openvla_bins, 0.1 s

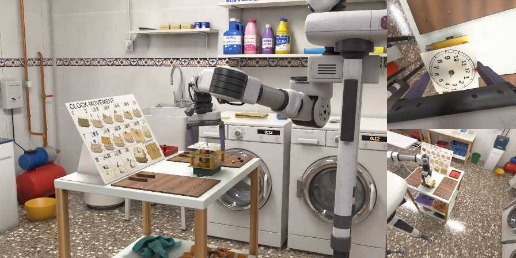R 50 59 1591, 10 99 11, -91 4 42, 109. Base. Camera 403, 0 -99 -16

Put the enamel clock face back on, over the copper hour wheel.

128 130 128 128 128 128 162 128 128 128
